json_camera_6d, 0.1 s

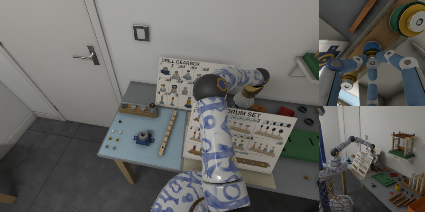R 412 37 829, 1 62 78, 3 78 -62, 20, tips 0 -17 146, 19 6 145, -14 10 145. Base. Camera 780, 0 -63 -78
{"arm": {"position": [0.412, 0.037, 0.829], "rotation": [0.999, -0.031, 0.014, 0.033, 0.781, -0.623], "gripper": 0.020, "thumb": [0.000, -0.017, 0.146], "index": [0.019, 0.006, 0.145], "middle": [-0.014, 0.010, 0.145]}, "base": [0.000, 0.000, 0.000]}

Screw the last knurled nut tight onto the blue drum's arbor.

{"arm": {"position": [0.413, 0.039, 0.827], "rotation": [0.997, 0.051, -0.051, -0.072, 0.780, -0.622], "gripper": 0.005, "thumb": [0.001, 0.005, 0.134], "index": [-0.014, 0.002, 0.127], "middle": [0.008, -0.012, 0.127]}, "base": [0.000, 0.000, 0.000]}
